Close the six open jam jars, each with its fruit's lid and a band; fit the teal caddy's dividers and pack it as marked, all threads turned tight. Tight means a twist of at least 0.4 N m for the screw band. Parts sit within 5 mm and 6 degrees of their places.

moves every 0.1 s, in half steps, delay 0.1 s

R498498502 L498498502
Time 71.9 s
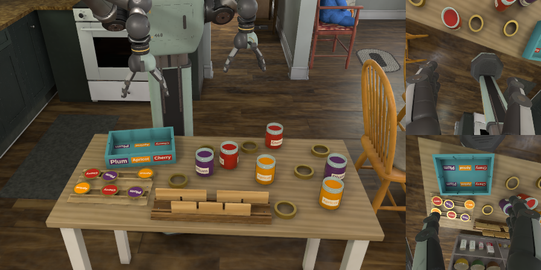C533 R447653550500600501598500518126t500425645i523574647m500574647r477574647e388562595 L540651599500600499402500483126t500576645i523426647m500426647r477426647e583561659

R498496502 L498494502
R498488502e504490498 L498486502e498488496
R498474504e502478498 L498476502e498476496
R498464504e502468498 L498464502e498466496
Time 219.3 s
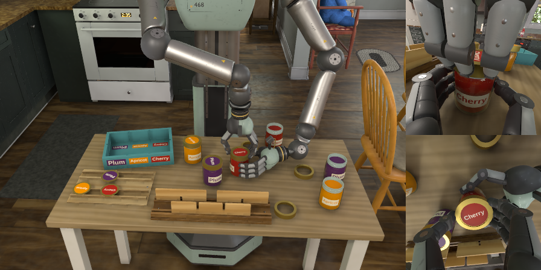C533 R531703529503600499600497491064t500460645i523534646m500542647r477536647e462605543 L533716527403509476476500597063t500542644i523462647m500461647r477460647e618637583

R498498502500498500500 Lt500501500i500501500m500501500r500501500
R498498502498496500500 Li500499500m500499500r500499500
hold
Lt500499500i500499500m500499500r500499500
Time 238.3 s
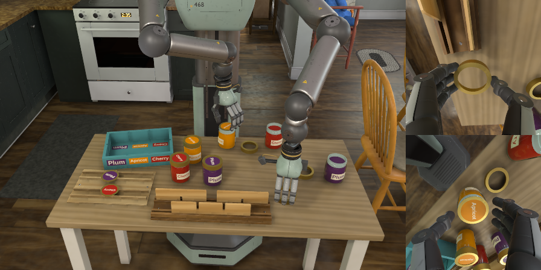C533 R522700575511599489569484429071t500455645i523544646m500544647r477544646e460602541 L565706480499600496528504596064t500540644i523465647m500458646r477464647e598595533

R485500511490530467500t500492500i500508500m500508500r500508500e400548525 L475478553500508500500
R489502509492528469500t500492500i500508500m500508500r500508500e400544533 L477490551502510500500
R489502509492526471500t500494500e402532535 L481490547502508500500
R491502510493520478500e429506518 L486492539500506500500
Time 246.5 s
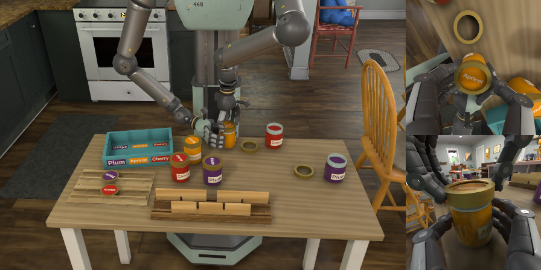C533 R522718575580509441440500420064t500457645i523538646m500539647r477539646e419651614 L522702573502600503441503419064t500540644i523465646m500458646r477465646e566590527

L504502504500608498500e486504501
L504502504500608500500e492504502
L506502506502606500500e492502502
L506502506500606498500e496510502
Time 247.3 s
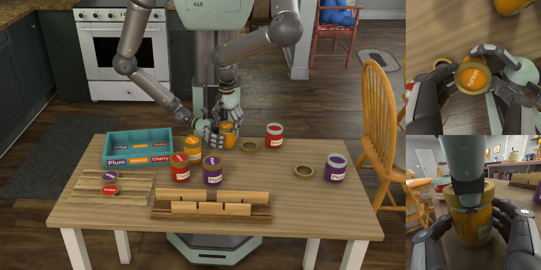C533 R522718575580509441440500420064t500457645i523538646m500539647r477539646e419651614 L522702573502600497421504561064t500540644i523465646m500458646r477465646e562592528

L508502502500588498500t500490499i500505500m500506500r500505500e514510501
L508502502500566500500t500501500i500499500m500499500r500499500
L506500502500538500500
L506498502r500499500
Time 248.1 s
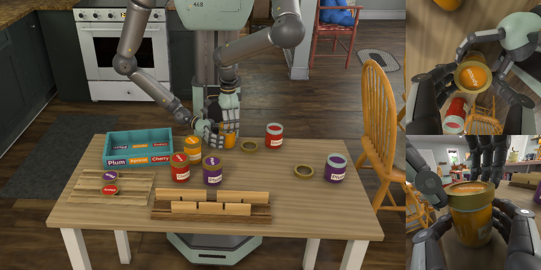C533 R522718575580509441441500420064t500457645i523538647m500539647r477539646e419651614 L523702574501600496478504598070t500543644i523462646m500456646r477463646e564592528

L500498502500426500500t500506500i500490500m500496500r500492500
L500500502500406500500t500503500i500496500m500499500
L498500502500398500500m500501500
L498500500500396500500i500501500m500502500
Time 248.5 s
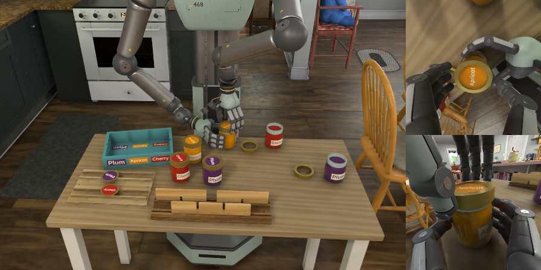C533 R522718575580509441441500420064t500457645i523538647m500539647r477539646e419651614 L523702574502600497433504574082t500550644i523451647m500450646r477453647e567596529

L500498500498398500500
L500498502498396500500m500502500
L500500502500396500500
L500500500500398500500
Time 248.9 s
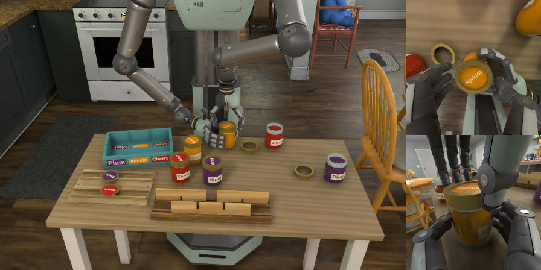C533 R523718575580509441441500420064t500457645i523538647m500539647r477539646e419651614 L523702573504600500400504505080t500550644i523452647m500451646r477453647e571601530

L500498500500398500500e518508505
L500498500500396500500e506488496
L502500500500398500500
L500500502500398500500
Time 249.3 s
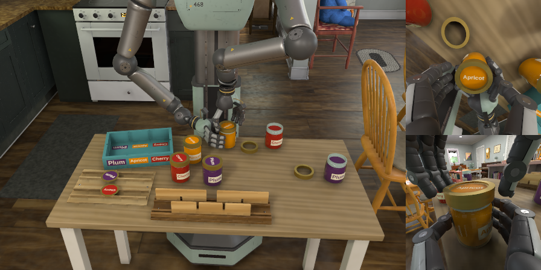C533 R523718575580509441441500420064t500457645i523538647m500539647r477539646e419651614 L523702573503600503426504433080t500550644i523452647m500452646r477453647e575602531

L502498502500396500500
L504498500500396498500e520510507
L502500502500396498500e508492496
L500500502498398500500t500498500i500502500m500502500r500502500
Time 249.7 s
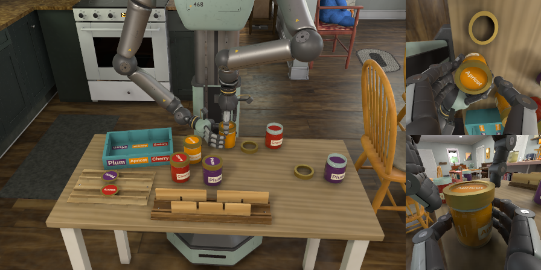C533 R523718575580509441441500420064t500457645i523538647m500539647r477539646e419651614 L523702573500600504494504400080t500550644i523452647m500452646r477453647e580605533

L500498502498416500500t500495500i500505500m500506500r500505500
L502498504500438500500t500492500i500508500m500509500r500509500
L502498502500466500500t500489500i500511500m500511500r500511500e508500500
L502500502500488500500t500491500i500512500m500511500r500512500
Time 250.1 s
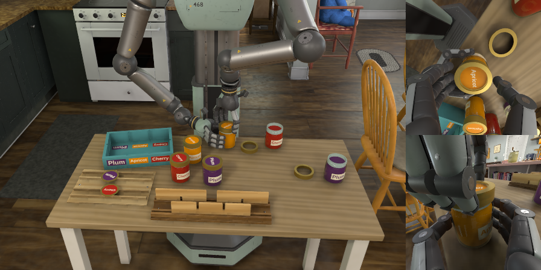C533 R522718575580509441441500420064t500457645i523538647m500539647r477539646e419651614 L523702573498600503554504416071t500546644i523456647m500457646r477457647e583607534

Lt500501500i500512500m500499500r500511500
Lt500493500i500501500m500504500r500502500
Lt500478497i500505499m500512499r500508499
Lt500464491i500512497m500519497r500514497
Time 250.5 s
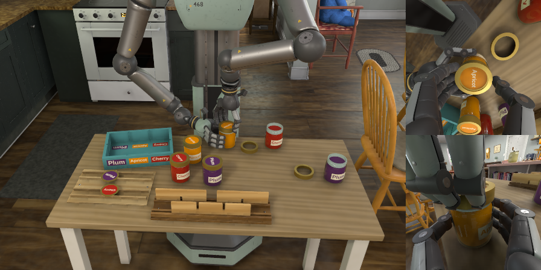C533 R522718575580509441441500420064t500457645i523538647m500539647r477539646e419651614 L523702573498600503559504419068t500544645i523466647m500458647r477464647e583606534

Lt500462489i500516497m500522497r500518496
Lt500462488i500518496m500525496r500521495
hold
Li500518496
hold
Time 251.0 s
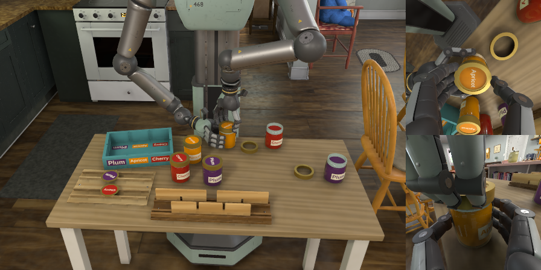C533 R523718575580509441441500420064t500457645i523538647m500539647r477539646e419651614 L523702573498600503559504419064t500540645i523465646m500458647r477464647e583606534

L500500502
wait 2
L498502502500524500500
L498502502500550500500
L498502502500572500500
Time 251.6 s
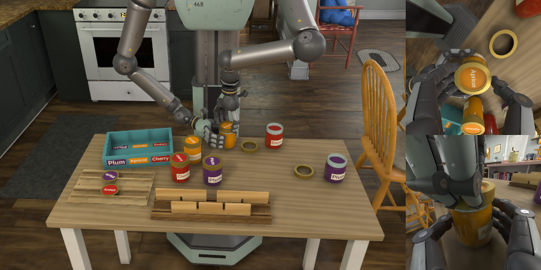C533 R523718575580509441441500420064t500457645i523538647m500539647r477539646e419651614 L523702573498600503548504412064t500540645i523465646m500459647r477464647e583606534

L498502502500590500500
L498502502500602500500e473478486
L498502502500602500500
L498502502500602500500
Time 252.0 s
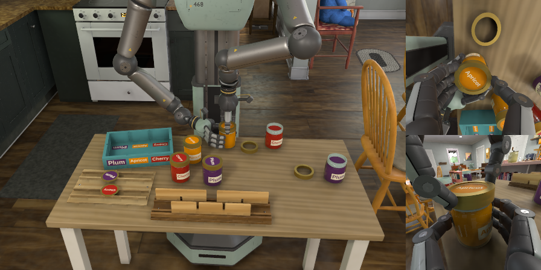C533 R523718575580509441440500420064t500457645i523538647m500539647r477539646e419651614 L523702573501600504483504402064t500540645i523465646m500459647r477464647e578602532

L498502504502600500500
L500502504502602500500e468476490
L500502504500602500500
L500502504500602500500
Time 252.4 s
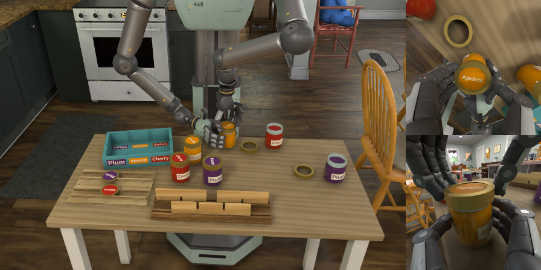C533 R523718575580509441441500420064t500457645i523538647m500539647r477539646e419651614 L523702573503600503420504440064t500540645i523465646m500458647r477464647e571598529

L500502504500602500500
L502502504500602500500
L502502504502598500500e468474496
L504502504502584498500
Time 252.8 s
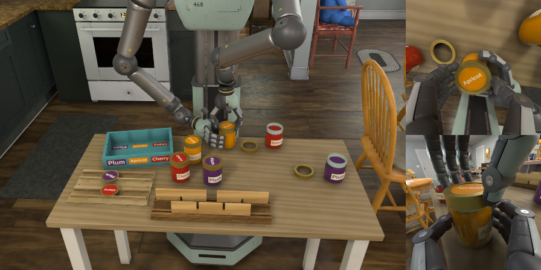C533 R523718575580509441440500420064t500457645i523538647m500539647r477539646e419651614 L522702573504600499401504511064t500540645i523465646m500459647r477464647e565594528

L504502504500562500500e494496500
L504502504500536500500
hold
hold
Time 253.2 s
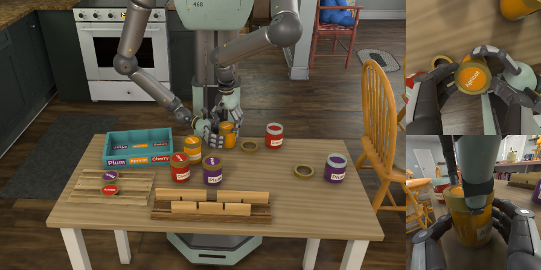C533 R522718575579509439439500421064t500457645i523537646m500538646r477539646e420651615 L522702573503600498411504545064t500540645i523465646m500459647r477464647e562591528

hold
Rt500529494i500484498m500485498r500483498 L504500504500500500500
Rt500510499i500495500m500495500r500494500 L502500502500494500500
Rt500499500i500501500m500501500r500501500 L502500502
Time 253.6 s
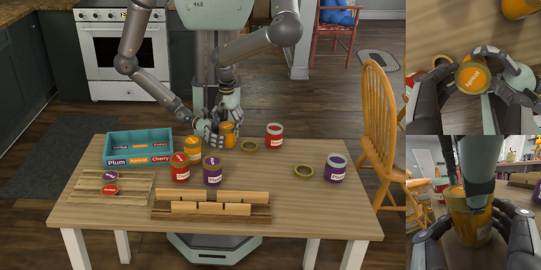C533 R523718575579509439439500421065t500456645i523537646m500538646r477539646e420651615 L522702573503600498410503543064t500540645i523465646m500459647r477464647e562591528

hold
Ri500501500m500501500r500501500
R498498502t500501500i500501500m500501500r500501500
R492498508t500499500i500503500m500503500r500503500 L504494500
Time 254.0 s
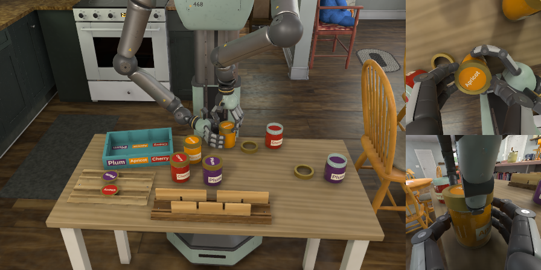C533 R522718575580509440440500420069t500453645i523539647m500540647r477540646e420651615 L522702573503600499409503542064t500540645i523465646m500459647r477464647e562591528

R483498513t500495500i500508500m500508500r500508500e490496497 L504486500
R471496524t500490500i500511500m500511500r500511500e482492503 L502472502
R462494530t500487499i500512500m500511500r500511500e473490511 L500464504
R466496528t500493500 L500466502
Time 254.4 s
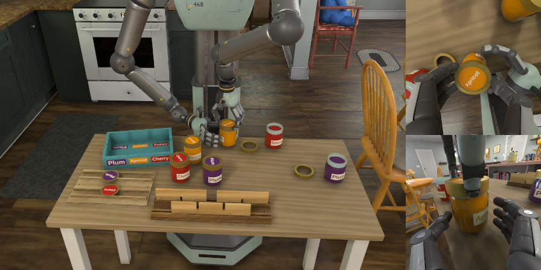C533 R517717578580509441440500420083t500447645i523547647m500548647r477548646e417649615 L523699573503600499410503543064t500540645i523465646m500459647r477464647e562589528

R477496521t500499500 L500474504
hold
hold
R502500500
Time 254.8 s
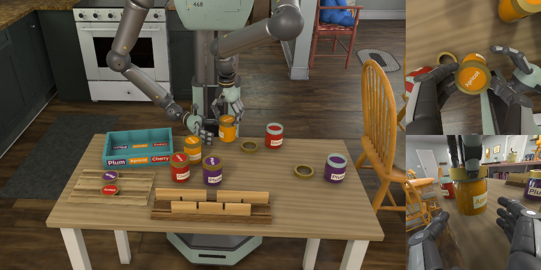C533 R513716582580509441441500420092t500444645i523553647m500553647r477553646e413648617 L522695573503600499410504543064t500540645i523465646m500459647r477464647e562586527

Rt500501500
L502496502
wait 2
L502496500
R504500502
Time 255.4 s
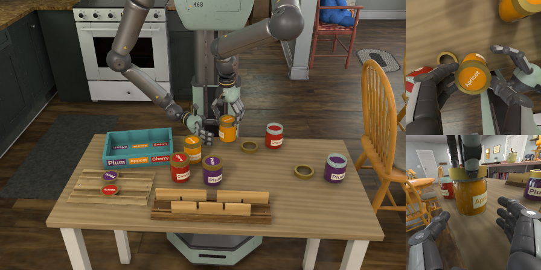C533 R513717582580509441441500420091t500445645i523553647m500553647r477553646e413648617 L522695573503600499410504543064t500540645i523465646m500459647r477464647e562586527

hold
hold
hold
R498486502t500504500i500497500m500497500r500496500
R494470504t500507500i500493500m500495500r500494500
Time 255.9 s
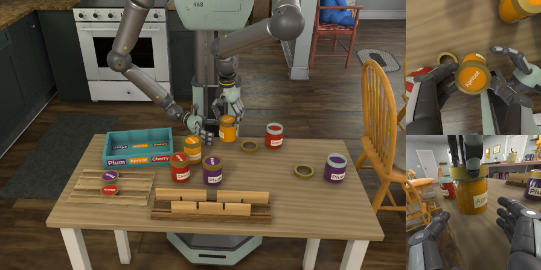C533 R513717582580509441441500420091t500445645i523553647m500553647r477553646e413648617 L522695573503600499410504543064t500540645i523465646m500459647r477464647e562586527

R488444499500500504500t500510500i500495500
R482422493502500508500t500503500i500495500m500495500r500494500e434454468 L502496500500498500500
R465416480505500514500t500501500i500495500m500495500r500494500e418436461 L504498492500488500500
R448424469509500521500m500495500r500496500e410420465 L507498480500476500500
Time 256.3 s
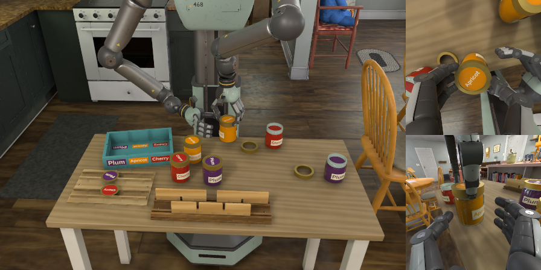C533 R511706581580512441440499420079t500452645i523548647m500548647r477548646e403642613 L523695573503600499409504542064t500540645i523465646m500459647r477464647e562586527

R432444460513498527500t500502500e411408471 L510498464500460500500
R422464454514498531500t500503500e419402475 L511498453498448502500
R419482449514498531500t500501500r500499500 L513498449498442502500
R417494447514498533500t500505500i500496500m500496500r500496500 L513498449500440500500
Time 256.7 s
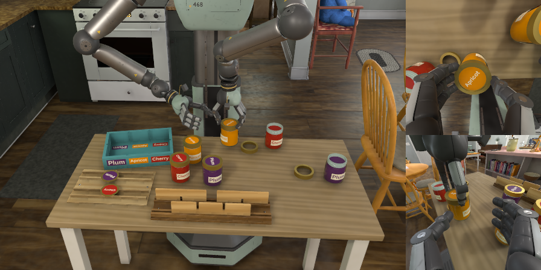C533 R496694572576533443442495419074t500452645i523544647m500544647r477544646e384623607 L524695565503600499401503515064t500540645i523465646m500459647r477464647e570585526

R417500449516496533500t500501500i500499500m500499500r500499500 L513500449500442500500
R417500449516496533500t500501500i500499500m500499500r500499500 L513500449500442502500
R417502447516496535500t500501500i500501500m500501500r500501500 L513498449500440502500
R419502447516496535500 L515498451500442500500
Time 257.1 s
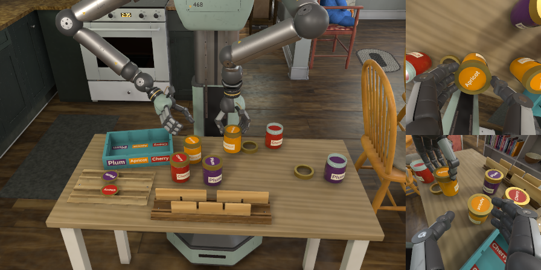C533 R477694561566557450445491417070t500454645i523542647m500542647r477542646e373603607 L527696554503600501404503471064t500540645i523465646m500459647r477464647e581584527

R419502447518496533500 L513500449500442500500
R417504447518494533500m500501500e491454481 L513500449500442500500
R415504447518494535500e498464472 L513502449500442498500
R417502447518494535500e502472464 L513506451500444498500
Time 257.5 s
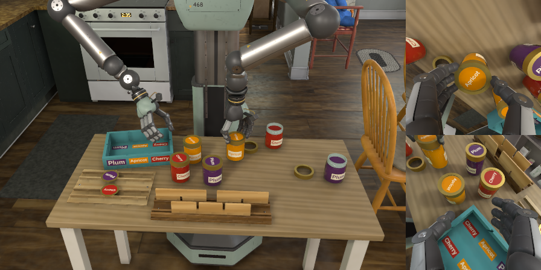C533 R458696549550577461451488414070t500455645i523543647m500543647r477542646e369591605 L529696542502600503427503432064t500540645i523465646m500459647r477464647e589585528

R417504447518494533500 L510514459498454500500
R417502447520494533500 L508522470498466500500
R419504449520494533500 L505522488500482500500
R419504445520494535500 L502518498t500471492i500513497m500519497r500515497
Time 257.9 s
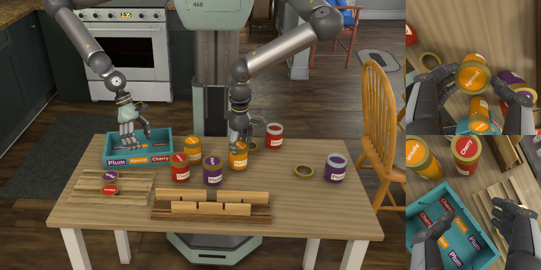C533 R438697537531592474457489410070t500455645i523543647m500543647r477543646e370586598 L531700533502600503455504411064t500540645i523465646m500459647r477464647e592588530

R419508447520494533500 Lt500490499i500505500m500507500r500505500
R423516450520492531500e539500418 L502500502t500501500i500500501m500500501r500500501
R434538456519494527500e544512420 L502500502i500499500m500499500r500499500
R450554465515496523500e548524429 Lt500501500
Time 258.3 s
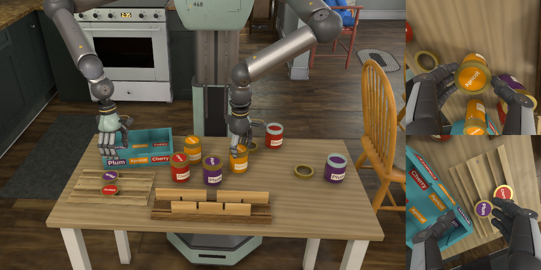C533 R419699526509599489463493407070t500455645i523543647m500543647r477543646e376585583 L531702532502600504457504410066t500541644i523464647m500457647r477463647e591589530

R471554482e537524452 Li500499499m500500499r500500499
R492538496502498506500 Lt500503500i500498500m500498500r500498500
R500520504 Lt500507500i500491500m500494500r500492500
Lt500509500i500487500m500491500r500488500
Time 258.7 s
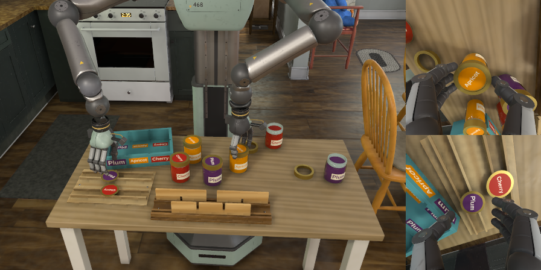C533 R411710521499600497466496406070t500455645i523543647m500543647r477543646e383590573 L531702532502600504457504410070t500543644i523462646m500455646r477461647e591589530

Lt500506500i500491500m500494500r500491500
Lt500503500m500498500r500496500
Lm500502500
Lm500503500r500501500
Lm500503500
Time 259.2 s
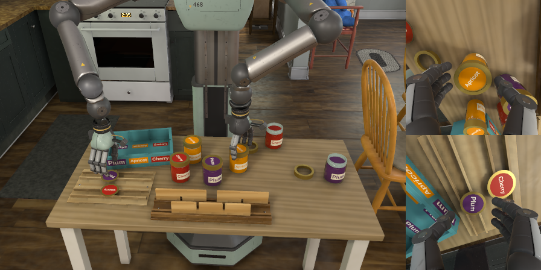C533 R411711521498600496466496406070t500455645i523543647m500543647r477543646e383590573 L531702532502600504457504410082t500550645i523452647m500449647r477451647e591589530

R504496502
hold
hold
hold
R505498490t500498500i500503500m500503500r500503500 L502482502
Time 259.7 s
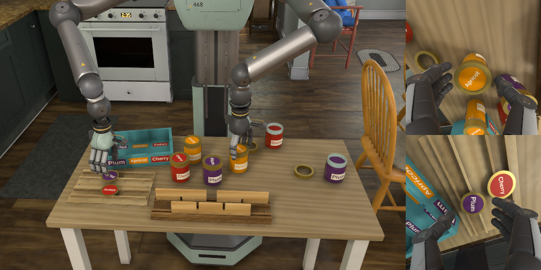C533 R412710521498600496466496406070t500455645i523543647m500543647r477543646e383590573 L531702532502600504457504410081t500550645i523452647m500451647r477452647e591589530

R507498478 L504468504500498500500t500501500i500499500m500499500r500499500
R510496459 L517462517500488500500
R513496441 L534466534498476500500
R516496433500500500500t500499500 L557478553498462500500t500501500i500499500
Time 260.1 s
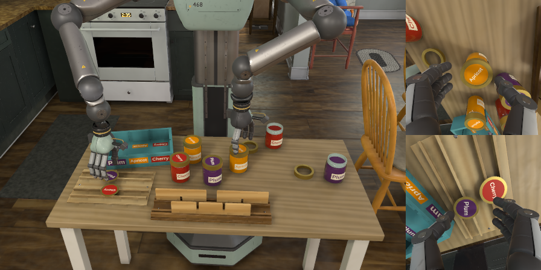C533 R413710514499600496466496406074t500454645i523545647m500545647r477545646e386591569 L533696534501600503463504407081t500550645i523451647m500451647r477451647e594586530

R516496437 L572488570498448500500
R513496453 L578494578498444500500e578506538
R508496470 L578496580498442500500e576502542
L576498580498442500500e579506550
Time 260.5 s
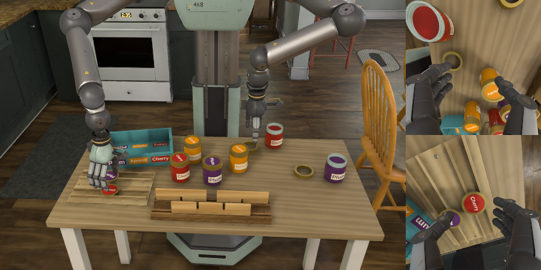C533 R415710501499600497466497406075t500453645i523545647m500546647r477545646e395593561 L549694549500600502500502400082t500551645i523451647m500451647r477451647e610587536

R500498500 L574498578498442500500
L574498578498444500500
L570496572500448500500
L553498555500460500500
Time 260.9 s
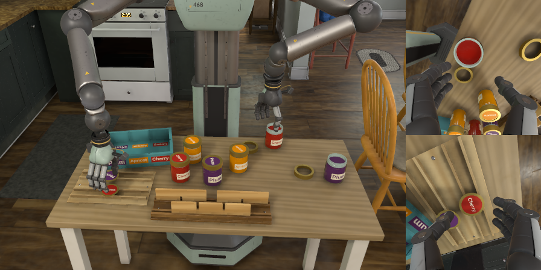C533 R415710500499600497466496406075t500453645i523545647m500546647r477545646e396593560 L565693566500600500542500409082t500551645i523451647m500451647r477451647e628588550

L534500534500474500500
L515500517500488500500
L504498506
hold
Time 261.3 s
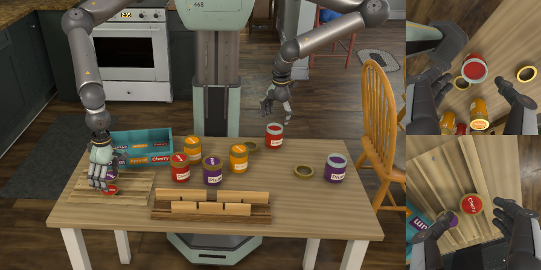C533 R416710500498600496466496406075t500453645i523545647m500546647r477545646e396593559 L572693572500600500557500418082t500551645i523451647m500451647r477451647e638588561

hold
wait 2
R500498502
R498498502
hold
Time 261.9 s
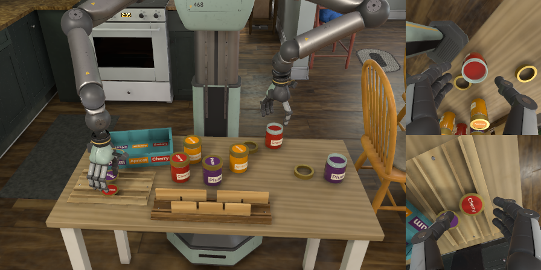C533 R416710500498600496466496406075t500453645i523545647m500546647r477545646e396593560 L572693572500600500557500418082t500551645i523451647m500451647r477451647e638588561

hold
hold
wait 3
R498512502m500499500 L500510498
R498526504 L498522494
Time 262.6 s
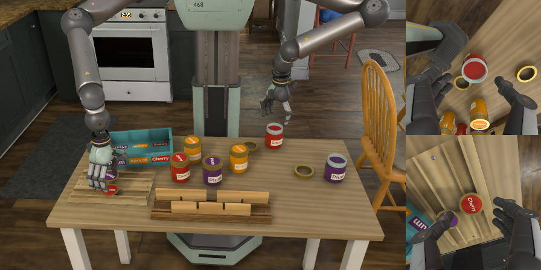C533 R415710500498600496466496406075t500453645i523545647m500546647r477545646e396593560 L572693572500600500557500418082t500551645i523451647m500451647r477451647e638588561

R498540504e523522489 L498536494
R498548502e529526488 L498544496t500498500i500502500m500502500r500501500
R500540500 L500538500t500494500i500505500m500505500r500505500
R502522502 L500522500t500491500i500508500m500508500r500508500
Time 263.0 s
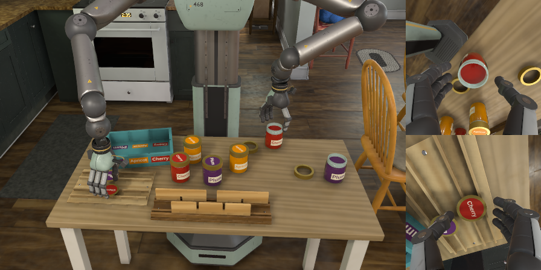C533 R415719501498600497466496406074t500453645i523545647m500545647r477545646e400598558 L571701570500600500557500418082t500551645i523451647m500451647r477451647e636591560

R500508498 L500510502t500489500i500510500m500510500r500511500
R498500494t500501500i500498500m500498500r500498500 Li500511500m500511500r500511500
R499498490t500505500i500495500m500495500r500495500 Lt500493500i500512500m500512500r500512500
R501498490t500508500i500491500m500495500 Lt500493500i500512500m500500499r500512500
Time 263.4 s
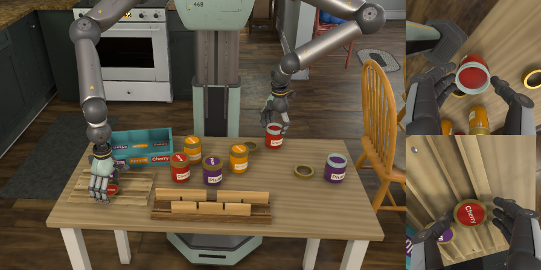C533 R415722500498600497466496406074t500453645i523545647m500545647r477545646e403600557 L572704570500600500557500418063t500541645i523461647m500461647r477462647e636593560

Rt500505500i500495500m500495500r500495500 Li500502499m500503499r500502499
Rt500504500i500495500m500495500r500495500 Lt500481496i500506498m500511498r500506498
Rt500505500i500496500m500495500r500495500 L500492500t500468490i500512496m500520496r500513496
Rt500501500i500499500m500499500r500500501 L500484502t500466488i500516496m500523496r500517496
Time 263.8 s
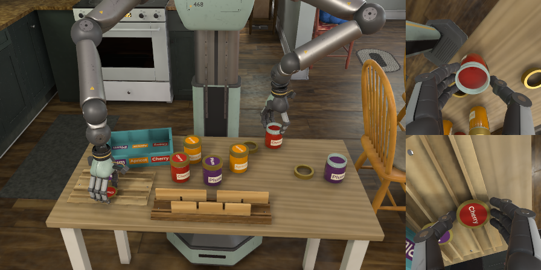C533 R415722498498600497466496406063t500459645i523538647m500539647r477539646e404600556 L572704570500600500557500418059t500537645i523468646m500461646r477467646e636593560

Ri500501500r500501500 L500472502t500464487i500519496m500527495r500520495
R500496502 L500464502
R500492502 L500464502
R500484502t500501500i500499500m500498500 L500472504
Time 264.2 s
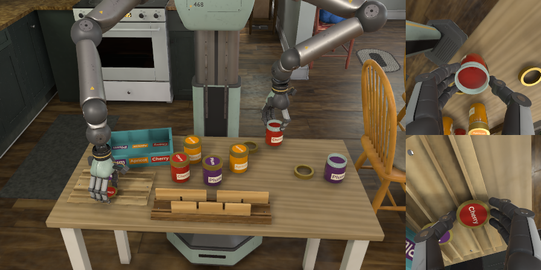C533 R415722498498600496466496406062t500459645i523537647m500539647r477538647e404600556 L572699570500600500557500418057t500536644i523469646m500461647r477469646e637591561

R500474504i500499500r500499500
R498466504
R498470502
R500478502m500499500
